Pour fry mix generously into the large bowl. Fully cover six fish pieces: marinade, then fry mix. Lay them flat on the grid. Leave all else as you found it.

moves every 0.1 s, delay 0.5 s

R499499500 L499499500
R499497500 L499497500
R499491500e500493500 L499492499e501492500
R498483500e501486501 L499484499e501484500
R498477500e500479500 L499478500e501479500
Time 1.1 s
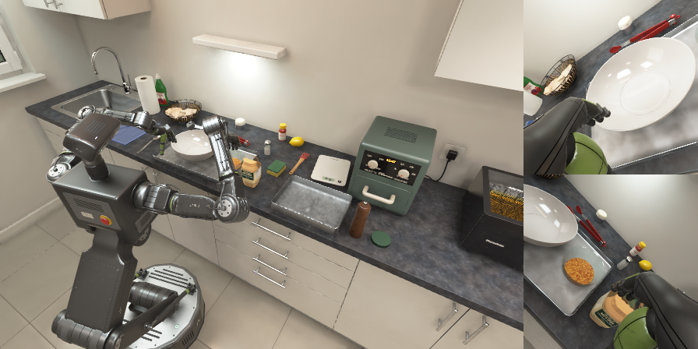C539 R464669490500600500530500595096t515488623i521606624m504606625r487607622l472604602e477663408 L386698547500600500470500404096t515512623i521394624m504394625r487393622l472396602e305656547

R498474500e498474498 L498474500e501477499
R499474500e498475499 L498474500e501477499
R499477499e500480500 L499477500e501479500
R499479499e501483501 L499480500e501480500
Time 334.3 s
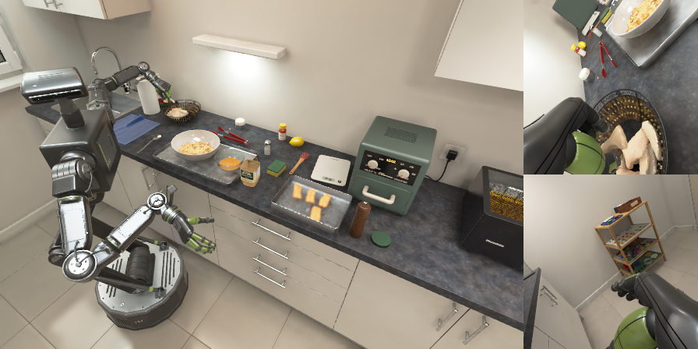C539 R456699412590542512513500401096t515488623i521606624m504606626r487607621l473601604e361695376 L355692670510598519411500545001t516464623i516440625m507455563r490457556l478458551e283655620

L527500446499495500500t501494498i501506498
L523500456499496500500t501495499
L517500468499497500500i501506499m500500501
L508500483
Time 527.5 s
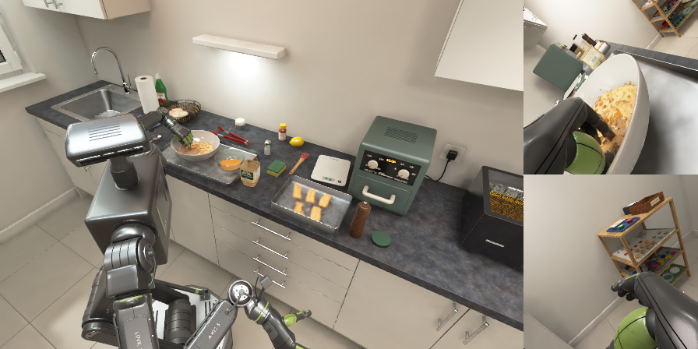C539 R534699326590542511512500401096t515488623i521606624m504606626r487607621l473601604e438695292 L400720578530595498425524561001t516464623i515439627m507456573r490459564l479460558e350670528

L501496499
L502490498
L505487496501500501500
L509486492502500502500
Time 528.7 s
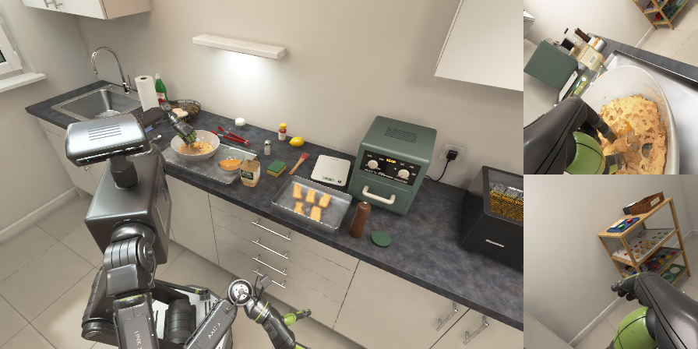C539 R534699326590542511512500401096t515488623i521606624m504606626r487607621l473601604e438695292 L405713574523597505423516562006t515470625i516441626m507456573r490459564l478461559e345667525

hold
L501499500500500500500
hold
L501499499
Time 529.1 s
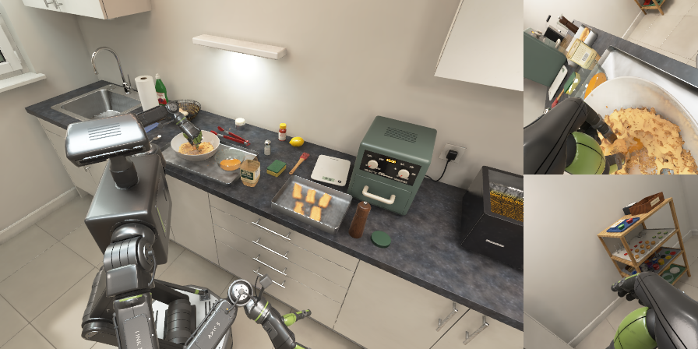C539 R534699326590542511512500401096t515488623i521606624m504606626r487607621l473601604e438695292 L414710567513598516422500563006t515470625i516441626m507456573r490459564l478461559e343663523

hold
hold
hold
L506505492500500501500
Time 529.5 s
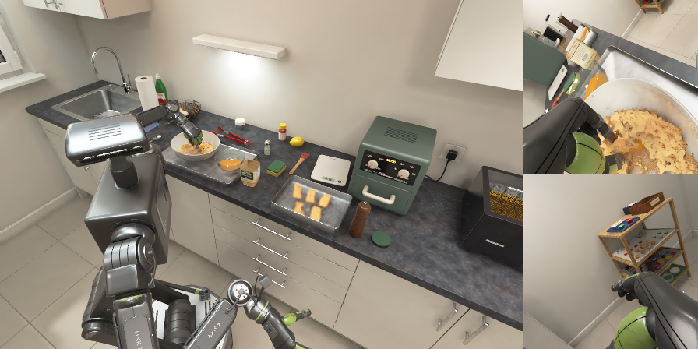C539 R534699326590542511512500401096t515488623i521606624m504606626r487607621l473601604e438695292 L414710567513598516422500563006t515470625i516441626m507456573r490459564l478461559e343663523

L512511484500500502500
L511515484501500505500
L507517489502500508500
L507516492501500508500
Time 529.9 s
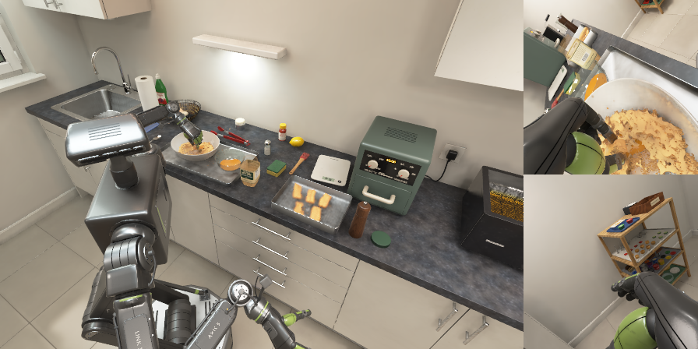C539 R534699326590542511512500401096t515488623i521606624m504606626r487607621l473601604e438695292 L414710567513598516422500563006t515470625i516441626m507456573r490459564l478461559e343663523

L508512495499500504500
L509506499494500497500
L509500504489500489500
L504499510485500483500
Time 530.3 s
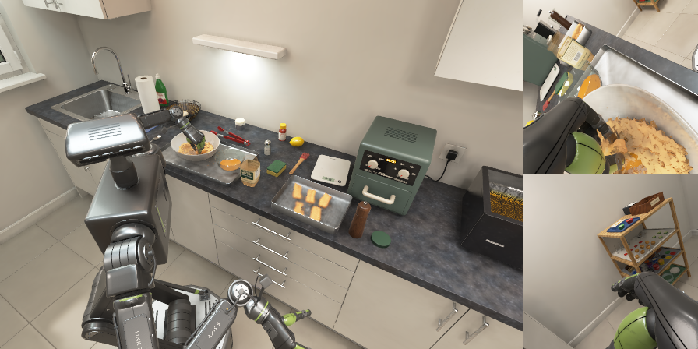C539 R534699326590542511512500401096t515488623i521606624m504606626r487607621l473601604e438695292 L417716562508598517422495563006t515470625i516441626m507456573r490459564l478461559e342662522

L499500515483501482500
L496500518488501486500
L496500520494500491500
L495499519499499496500
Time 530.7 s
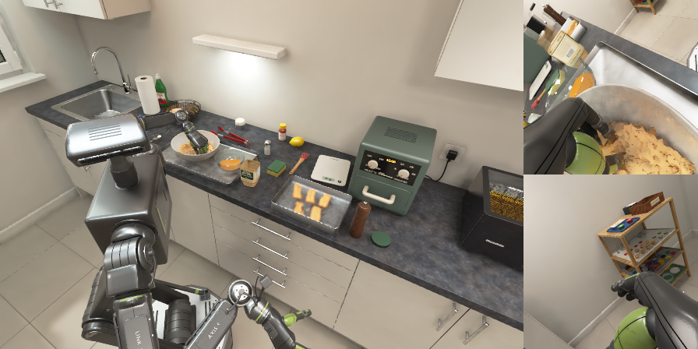C539 R534699326590542511512500401096t515488623i521606624m504606626r487607621l473601604e438695292 L421720561507599512422498563006t515470625i516441626m507456573r490459564l478461559e345662525

L495497517502499500500
L497491510505499504500
L499484501507500509500
L496479495505501513500
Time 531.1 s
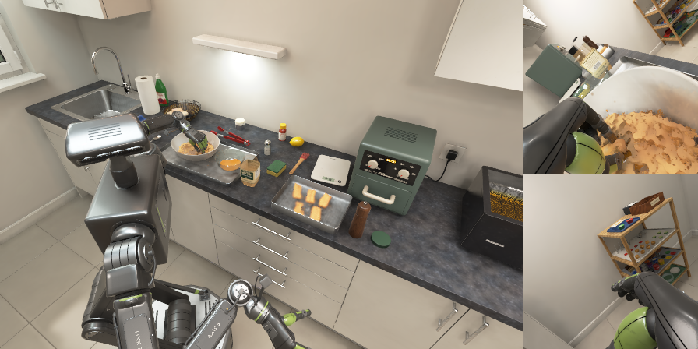C539 R534699326590542511512500401096t515488623i521606624m504606626r487607621l473601604e438695292 L421720567529595491426529560006t515469625i516441626m507456573r490459564l478461559e350669528

L492477493502501516500
L490477494500501518500
L491480496499501517500
L497487500499501510500
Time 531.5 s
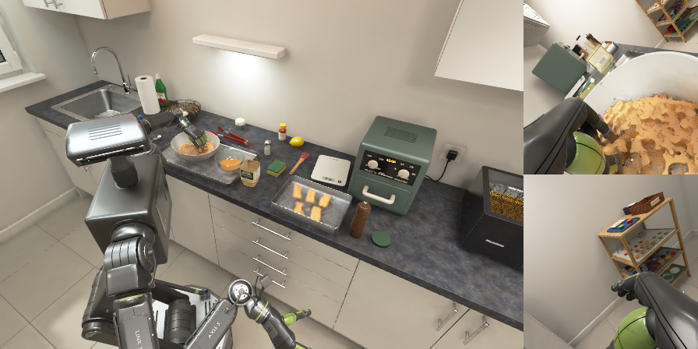C539 R534699326590542511512500401096t515488623i521606624m504606626r487607621l473601604e438695292 L419718573528596495424525561006t515470625i516441626m507456573r490459564l478461559e353668530

L502493502
L498499497
L494502491
L497498494
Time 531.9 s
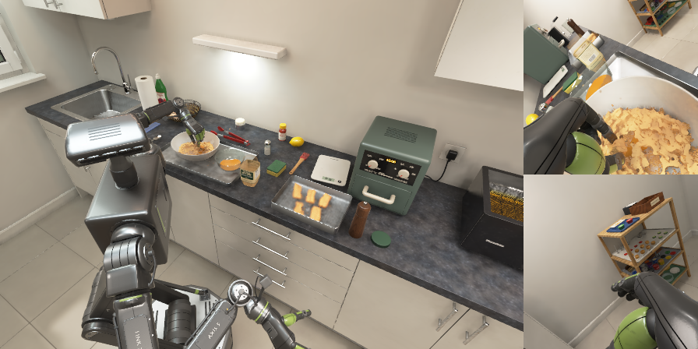C539 R534699326590542511512500401096t515488623i521606624m504606626r487607621l473601604e438695292 L414708571504600498422504562006t515470625i516441626m507456573r490459564l478461559e353661531

L502493501
hold
L503498501
hold
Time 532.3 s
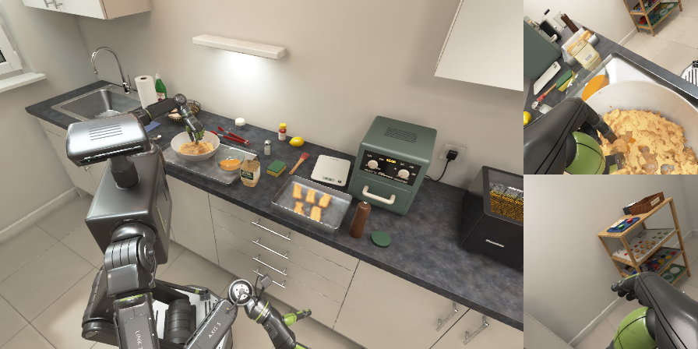C539 R534699326590542511512500401096t515488623i521606624m504606626r487607621l473601604e438695292 L413706571498600498422500563006t515470625i516441626m507456573r490459564l478461559e354658532

hold
hold
hold
hold
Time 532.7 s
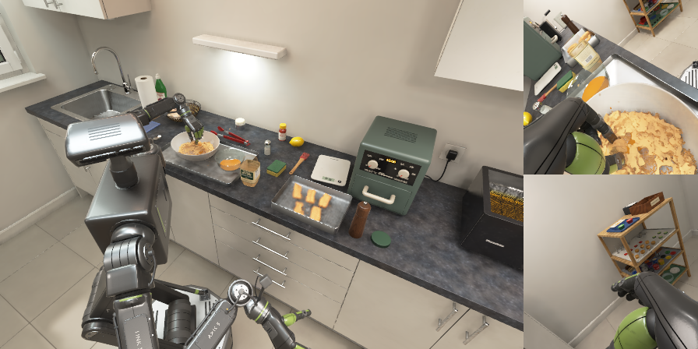C539 R534699326590542511512500401096t515488623i521606624m504606626r487607621l473601604e438695292 L413705571498600498422500563006t515470625i516441626m507456573r490459564l478461559e353658531

hold
hold
hold
hold
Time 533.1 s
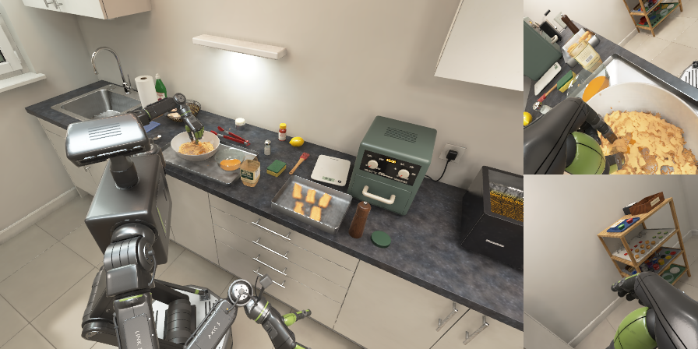C539 R534699326590542511512500401096t515488623i521606624m504606626r487607621l473601604e438695292 L413705571498600498422500563006t515470625i516441626m507456573r490459564l478461559e354658532

hold
hold
hold
hold
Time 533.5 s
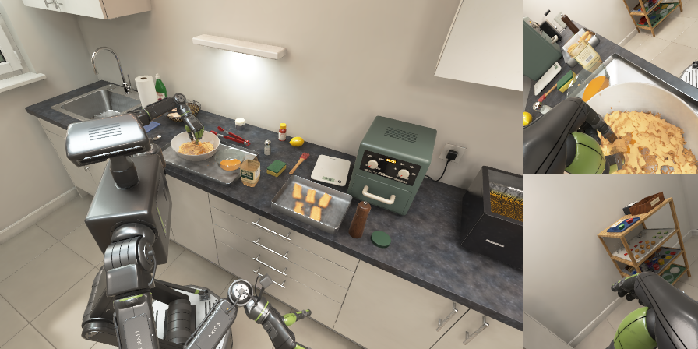C539 R534699326590542511512500401096t515488623i521606624m504606626r487607621l473601604e438695292 L413705571498600498422500563006t515470625i516441626m507456573r490459564l478461559e354658532

hold
hold
hold
hold
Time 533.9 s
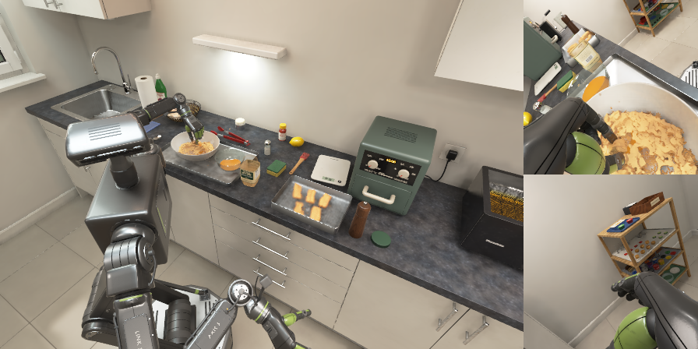C539 R534699326590542511512500401096t515488623i521606624m504606626r487607621l473601604e438695292 L413705571498600498422500563006t515470625i516441626m507456573r490459564l478461559e354658532

hold
hold
hold
hold
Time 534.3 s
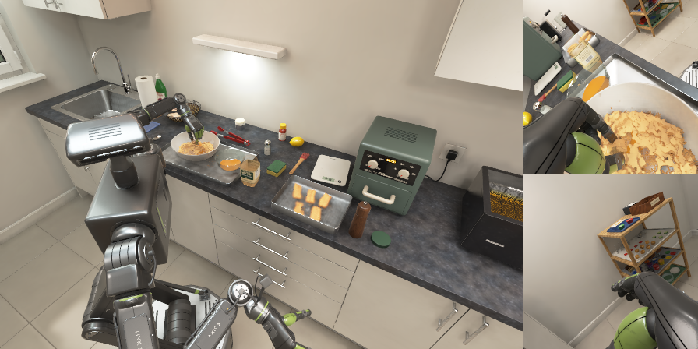C539 R534699326590542511512500401096t515488623i521606624m504606626r487607621l473601604e438695292 L413705571498600498422500563006t515470625i516441626m507456573r490459564l478461559e354658532

hold
hold
hold
hold
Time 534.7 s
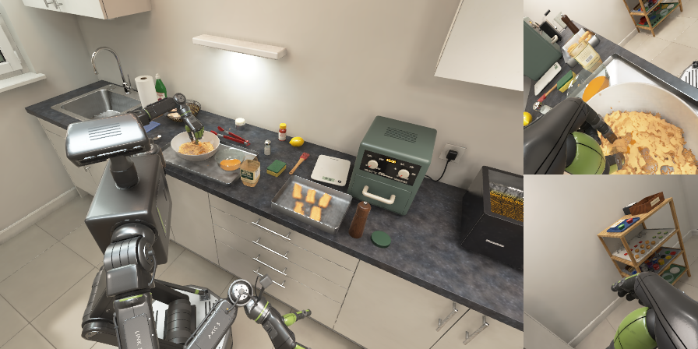C539 R534699326590542511512500401096t515488623i521606624m504606626r487607621l473601604e438695292 L413705571498600498422500563006t515470625i516441626m507456573r490459564l478461559e354658532

hold
hold
hold
hold
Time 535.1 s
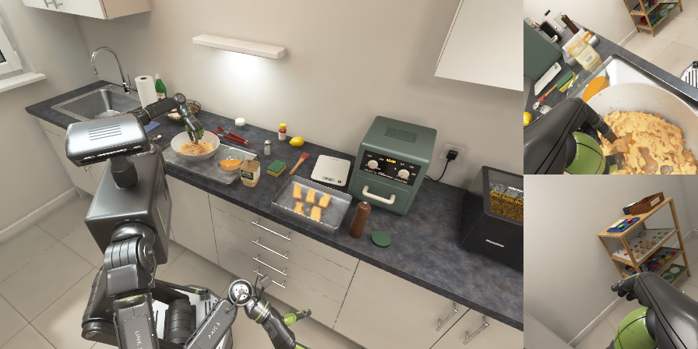C539 R534699326590542511512500401096t515488623i521606624m504606626r487607621l473601604e438695292 L413705571498600498422500563006t515470625i516441626m507456573r490459564l478461559e354658532

hold
hold
hold
hold
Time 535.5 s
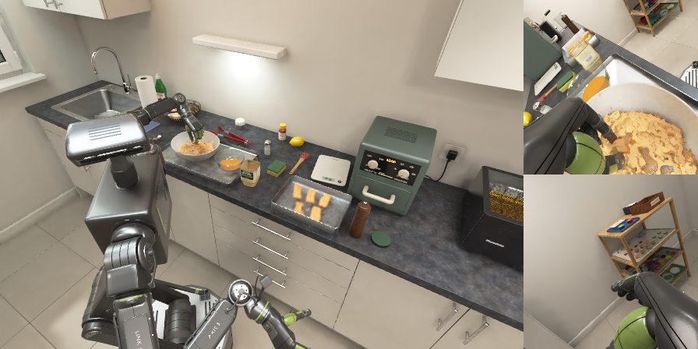C539 R534699326590542511512500401096t515488623i521606624m504606626r487607621l473601604e438695292 L413705571498600498422500563006t515470625i516441626m507456573r490459564l478461559e354658532

hold
hold
hold
hold
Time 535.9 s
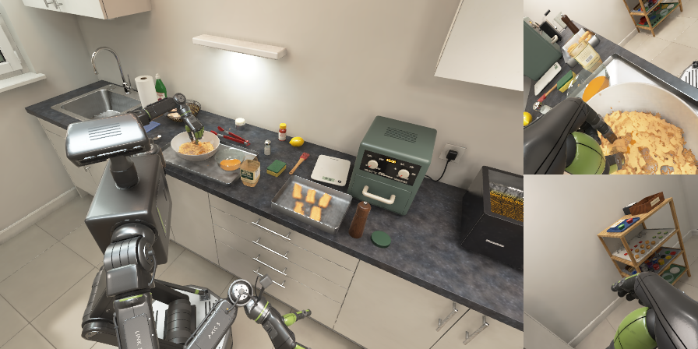C539 R534699326590542511512500401096t515488623i521606624m504606626r487607621l473601604e438695292 L413705571498600498422500563006t515470625i516441626m507456573r490459564l478461559e354658532

hold
hold
hold
hold
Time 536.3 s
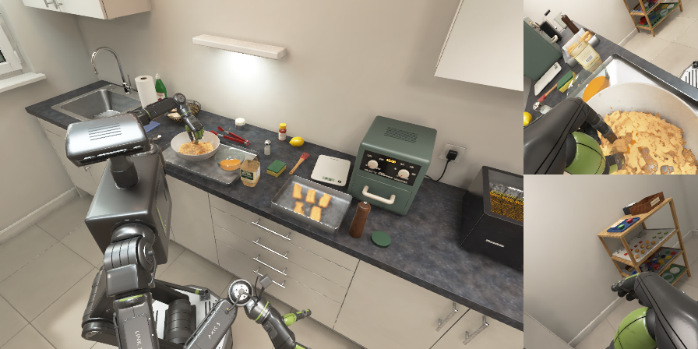C539 R534699326590542511512500401096t515488623i521606624m504606626r487607621l473601604e438695292 L413705571498600498422500563006t515470625i516441626m507456573r490459564l478461559e354658532

hold
L502485497
L503469496501499500500
L504458494
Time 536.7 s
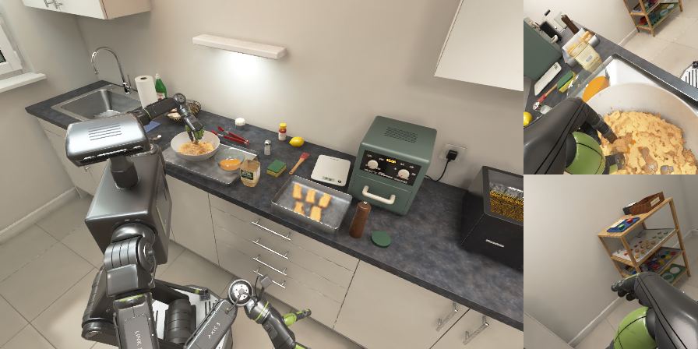C539 R534699326590542511512500401096t515488623i521606624m504606626r487607621l473601604e438695292 L413705571498600498422500563006t515470625i516441626m507456573r490459564l478461559e354658532

L505452493501499500500
L507449493501499499500
L511451492501498499500
L525463488501498499500
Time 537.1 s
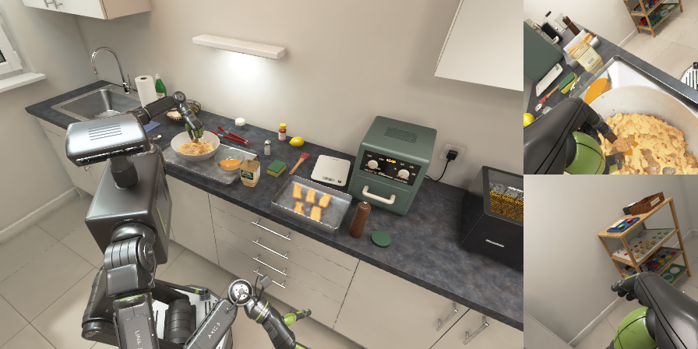C539 R534699326590542511512500401096t515488623i521606624m504606626r487607621l473601604e438695292 L414701570498600498422500563006t515470625i516441626m507456573r490459564l478461559e354658532

L540477484502498499500
L549489482502498499500
L553496481502498499500
L554498480502498499500
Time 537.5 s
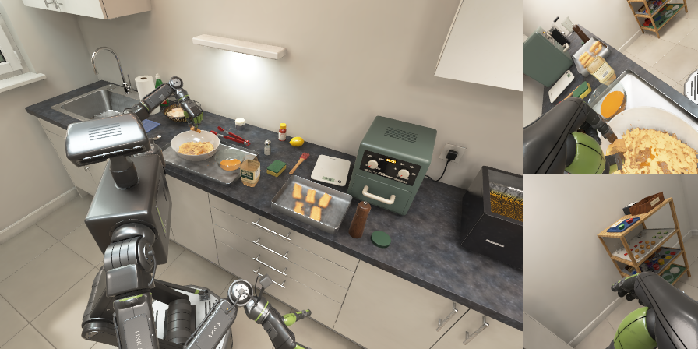C539 R534699326590542511512500401096t515488623i521606624m504606626r487607621l473601604e438695292 L416680568500600500421500561006t515470625i516441626m507456573r490459564l478461559e355655532

L553499479502497498500
L551499476503497498500
L548499473503498498500
L546499469503498498500
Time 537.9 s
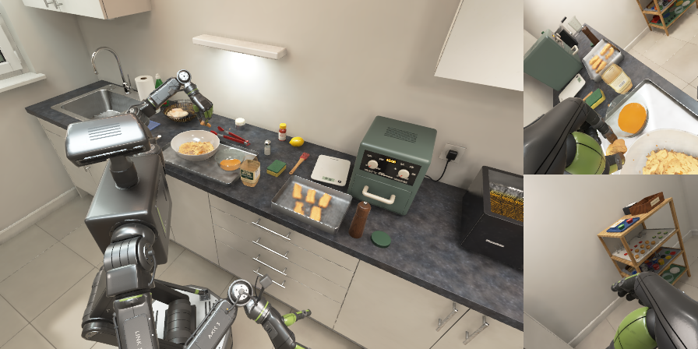C539 R534699326590542511512500401096t515488623i521606624m504606626r487607621l473601604e438695292 L434671562501600503419499558006t515470625i516441626m507456573r490459564l478461559e362653536

L544499466503497498500
L542499463503497498500
L540499460503497498500
L538499459503497497500
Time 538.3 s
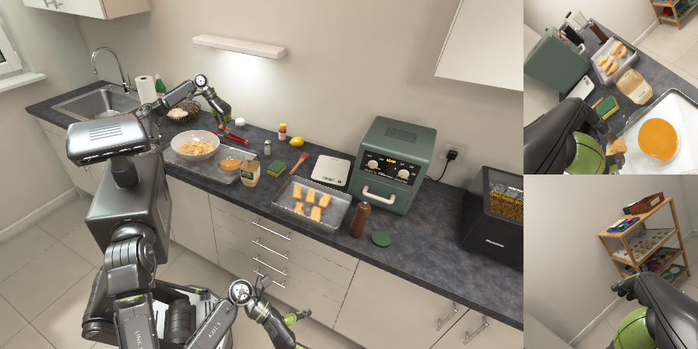C539 R534699326590543511512500401096t515488623i521606624m504606626r487607621l473601604e438695292 L457671552502600507417498555006t515470625i516441626m507456573r490459564l478461559e373653541

L537499457503497497500
L534499456503497498500e539500499
Re500498500 L533499455503497498500e540498497
L532500454503497498500e542498494
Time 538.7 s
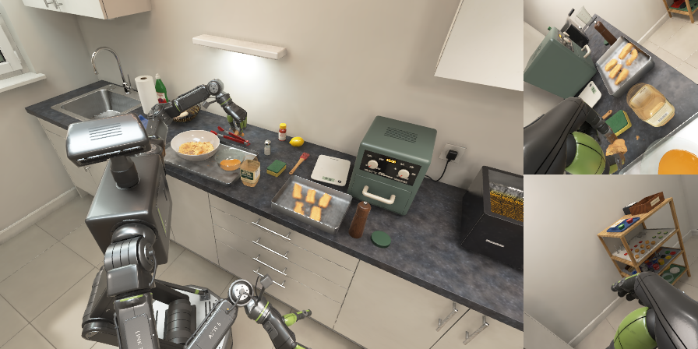C539 R534699326590543511512500401096t515488623i521606624m504606626r487607621l473601604e438695292 L477672537504599512414497552006t515470625i516441626m507456573r490459564l478461559e386654544

L530500453503497498500
L530499453503497498500
L530499453503497498500
L529500453503497498500
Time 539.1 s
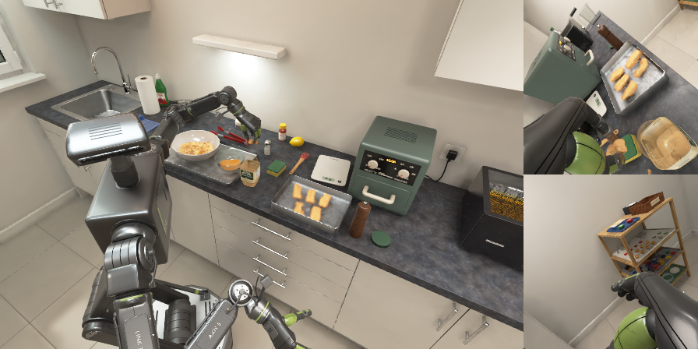C539 R534699326590542511512500401096t515488623i521606624m504606626r487607621l473601604e438695292 L493672518507598517412498548006t515470625i516441626m507456573r490459564l478461559e403655544

L529500453503497497500
L529500454503497497500e544493472
L528503456503497498500e540491470
L522515465502498498500e530500475
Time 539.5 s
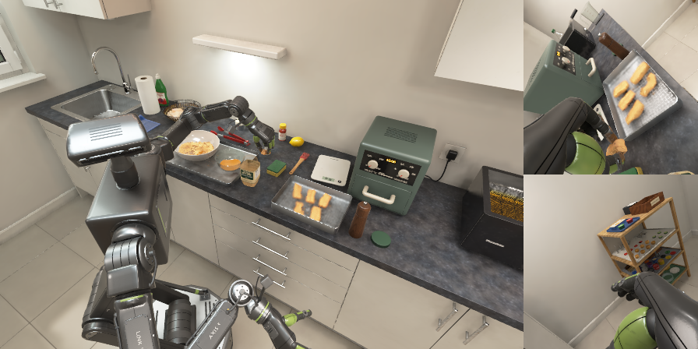C539 R534699326590543511512500401096t515488623i521606624m504606626r487607621l473601604e439695292 L507672497508597522410498543006t515470625i516441626m507456573r490459564l478461559e423654540

L515527476501498499500
L509534488500499499500
L504536496500500499500
L502534500
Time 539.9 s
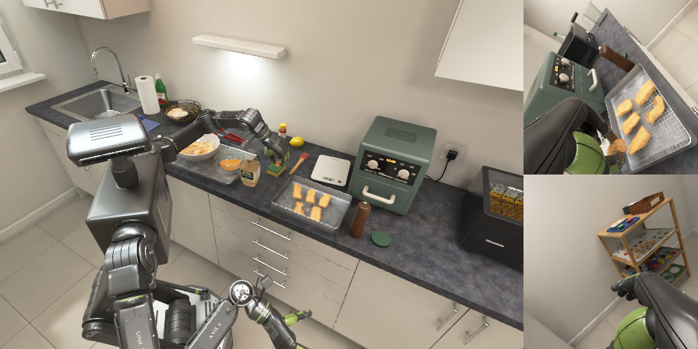C539 R534699326590543511512500401096t515488623i521606624m504606626r487607621l473601604e438695292 L521672477510596527408499539006t515470625i516441626m507456573r490459564l478461559e444652529

L501528500
L500516499
hold
hold
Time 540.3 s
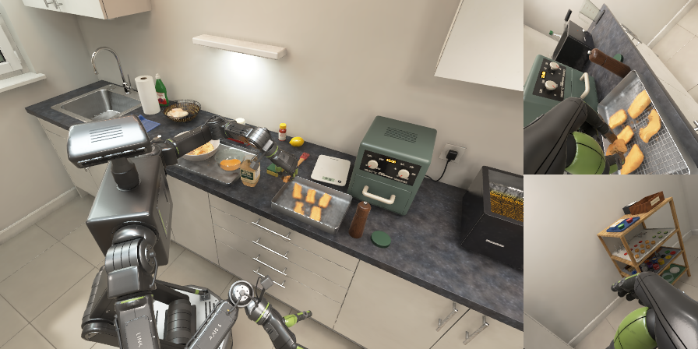C539 R534699326590543511512500401096t515488623i521606624m504606626r487607621l473601604e439696291 L527685467511595529407499537006t515470625i516441626m507456573r490459564l478461559e453655521

hold
hold
hold
L499499502
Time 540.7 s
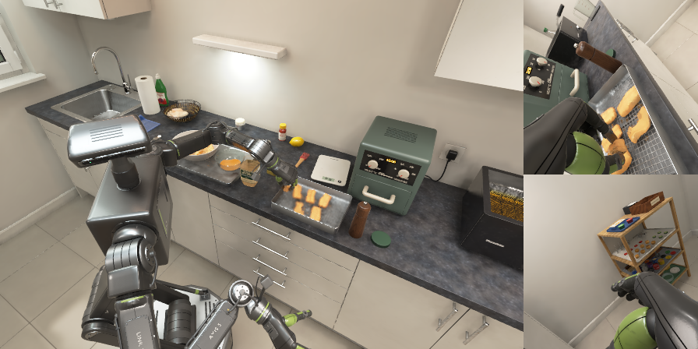C539 R534699326590543511512500401096t515488623i521606624m504606626r487607621l473601604e439696291 L528695467511595529407500537006t515470625i516441626m507456573r490459564l478461559e453661521

L498499503
hold
hold
hold
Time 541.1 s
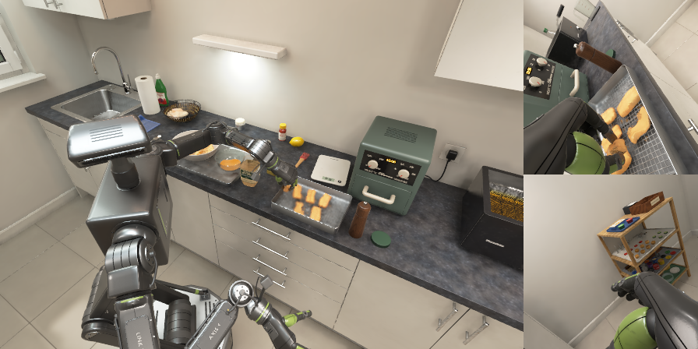C539 R534699326590543511512500401096t515488623i521606624m504606626r487607621l473601604e439696291 L528695467511595529407500537006t515470625i516441626m507456573r490459564l478461559e453661521

hold
hold
hold
hold
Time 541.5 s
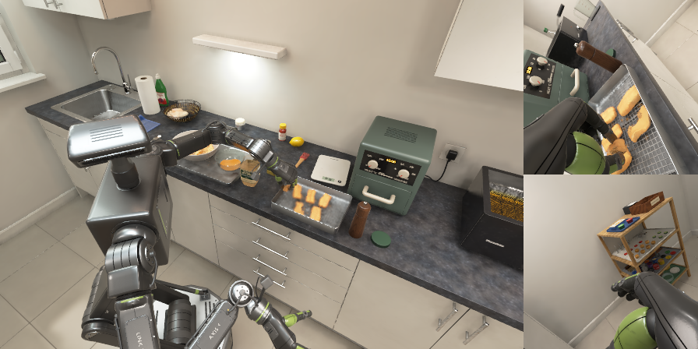C539 R534699326590543511512500401096t515488623i521606624m504606626r487607621l473601604e439696291 L527695467511595529407500537006t515470625i516441626m507456573r490459564l478461559e452661521

hold
hold
hold
hold
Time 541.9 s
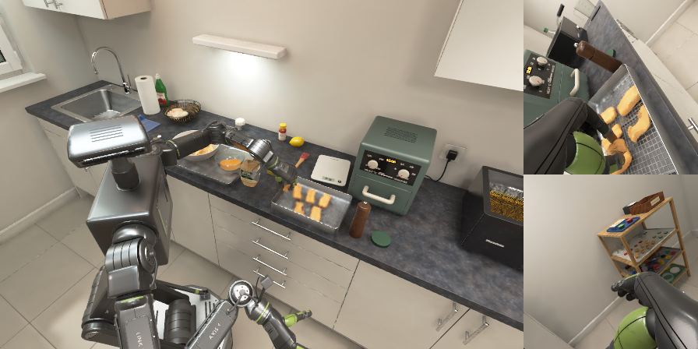C539 R534699326590543511512500401096t515488623i521606624m504606626r487607621l473601604e439696291 L527695467511595529407500537006t515470625i516441626m507456573r490459564l478461559e452661521

hold
hold
hold
hold
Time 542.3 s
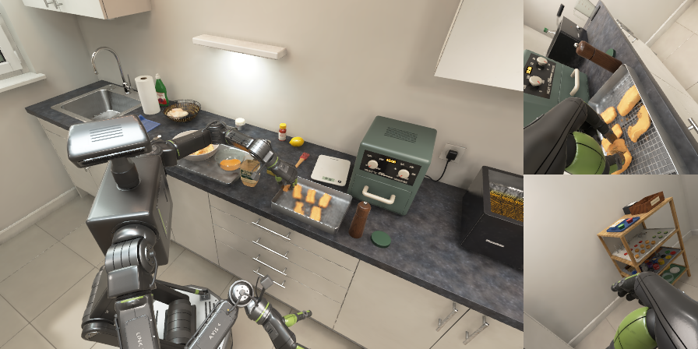C539 R534699326590543511512500401096t515488623i521606624m504606626r487607621l473601604e439696291 L527695467511595529407500537006t515470625i516441626m507456573r490459564l478461559e452661521

hold
hold
hold
hold
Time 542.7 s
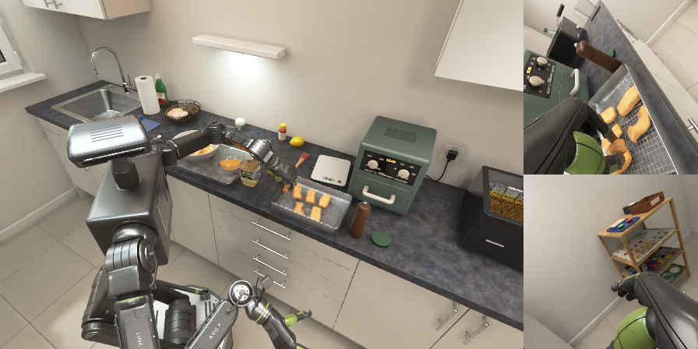C539 R534699326590543511512500401096t515488623i521606624m504606626r487607621l473601604e439696291 L527695467511595529407500537006t515470625i516441626m507456573r490459564l478461559e452661521

hold
hold
hold
hold
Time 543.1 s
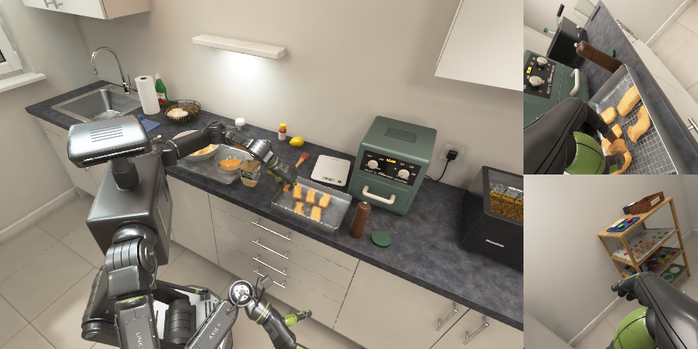C539 R534699326590543511512500401096t515488623i521606624m504606626r487607621l473601604e439696291 L527695467511595529407500537006t515470625i516441626m507456573r490459564l478461559e452661521

hold
hold
hold
hold
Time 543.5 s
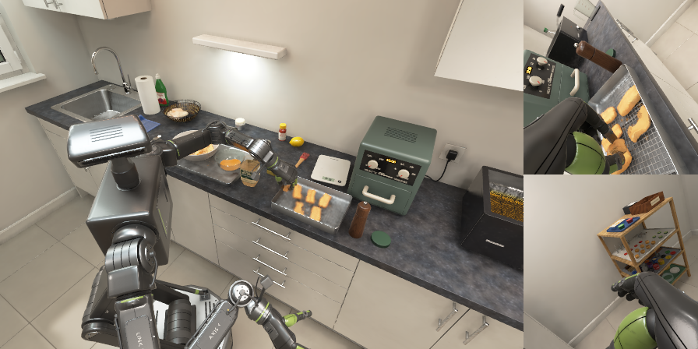C539 R534699326590543511512500401096t515488623i521606624m504606626r487607621l473601604e439696291 L527695467511595529407500537006t515470625i516441626m507456573r490459564l478461559e452661521

hold
hold
hold
hold
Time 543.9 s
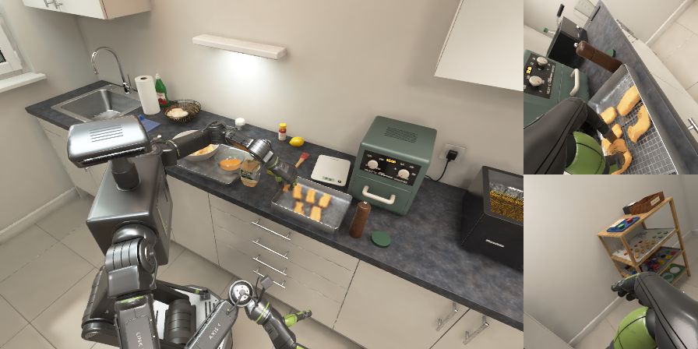C539 R534699326590543511512500401096t515488623i521606624m504606626r487607621l473601604e439696291 L527695467511595529407500537006t515470625i516441626m507456573r490459564l478461559e452661521

hold
hold
hold
hold
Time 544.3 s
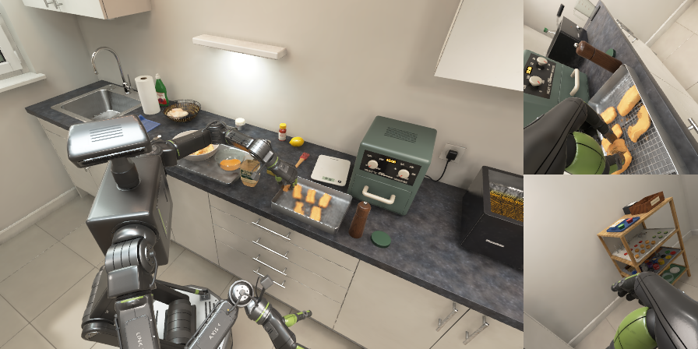C539 R534699326590543511512500401096t515488623i521606624m504606626r487607621l473601604e439696291 L527695467511595529407500537006t515470625i516441626m507456573r490459564l478461559e452661521

hold
hold
hold
hold
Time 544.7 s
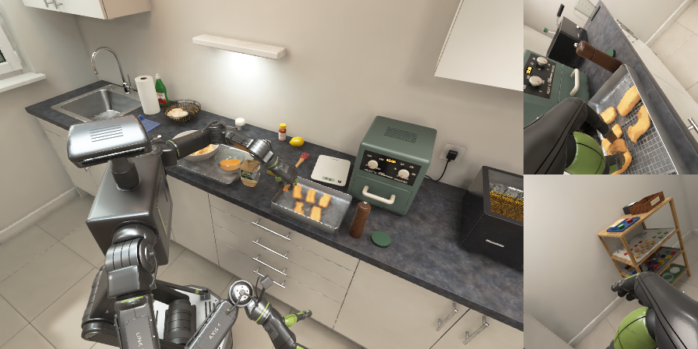C539 R534699326590543511512500401096t515488623i521606624m504606626r487607621l473601604e439696291 L527695467511595529407500537006t515470625i516441626m507456573r490459564l478461559e452661521

L498509501501500499500
L498520501503499499500
L498527502504499499500
L498528502504499498500
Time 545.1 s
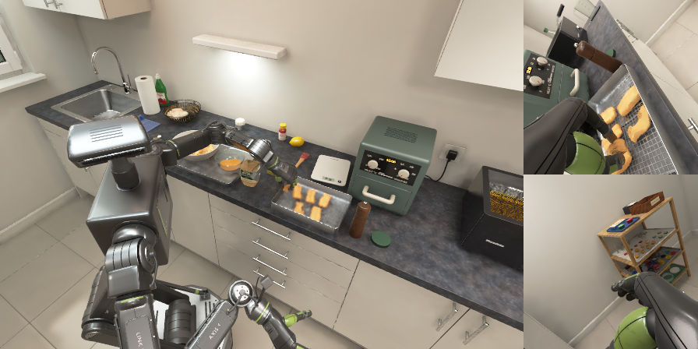C539 R534699326590543511512500401096t515488623i521606624m504606626r487607621l473601604e439696291 L527695467511595529407500537006t515470625i516441626m507456573r490459564l478461559e452661521

L497528502503499498500
L497525501503500499500e498508500
L498520500502500499500
L498515499
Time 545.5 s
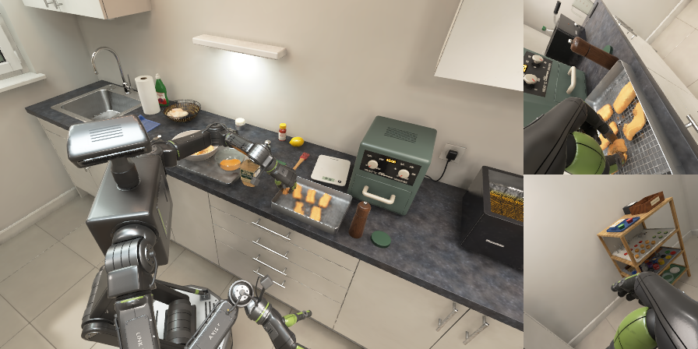C539 R534699326590543511512500401096t515488623i521606624m504606626r487607621l473601604e439696291 L527701467512594532407499536006t515470625i516441626m507456573r490459564l478461559e452663521

L498512499
L499508499
L499508499
L498507500
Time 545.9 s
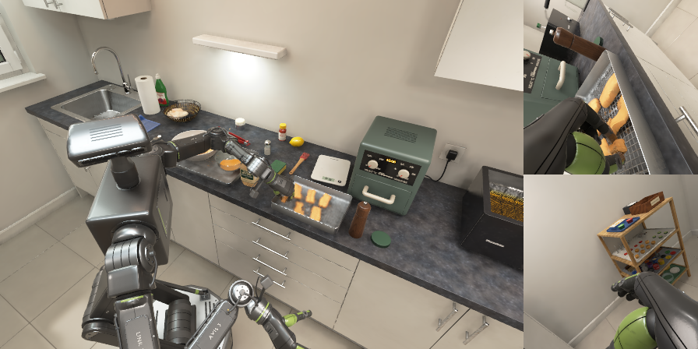C539 R534699326590542511512500401096t515488623i521606624m504606626r487607621l473601604e438695291 L526713468513592536407499536006t515470625i516441626m507456573r490459564l478461559e452669521

hold
L499500501
hold
hold
